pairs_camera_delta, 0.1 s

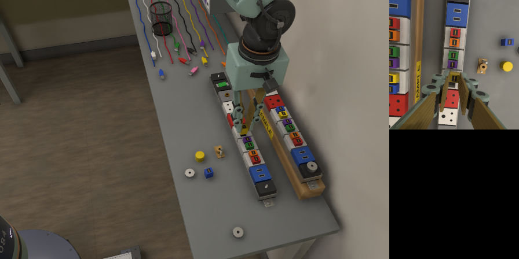R 135 -20 948, -2 63 77, -98 15 -14, 18. Base. Camera 817, 1 -62 -78

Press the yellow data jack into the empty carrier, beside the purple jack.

position x=+4 y=+1 z=+11 rotation rx=+1.0 ry=-1.1 rz=-2.3 grip=-8 | base forward=+0 left=+0 turn_left=+0.0
